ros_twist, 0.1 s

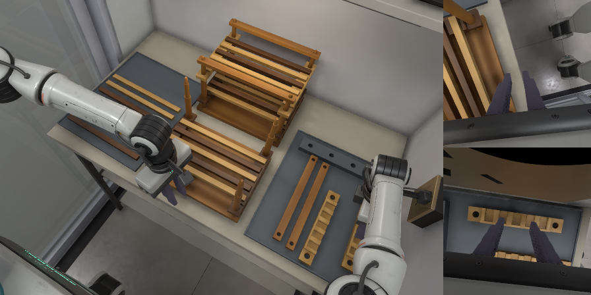R 598 -487 63, -1 -24 -97, -100 0 1, 53. L 411 -29 104, -1 -12 -99, -99 14 -1, 24. Base. Camera 196 -247 846, 46 22 -86, 49 -87 4

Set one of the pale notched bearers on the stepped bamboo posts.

right_twist: {linear: {x: 0.003, y: -0.005, z: -0.005}, angular: {x: 0.00, y: 0.00, z: 0.00}}
right_gripper: {position: 0.053}
left_twist: {linear: {x: -0.193, y: 0.149, z: -0.008}, angular: {x: 0.20, y: -0.01, z: -0.36}}
left_gripper: {position: 0.024}
cmd_vel: {linear: {x: 0.000, y: 0.000}, angular: {z: 0.00}}
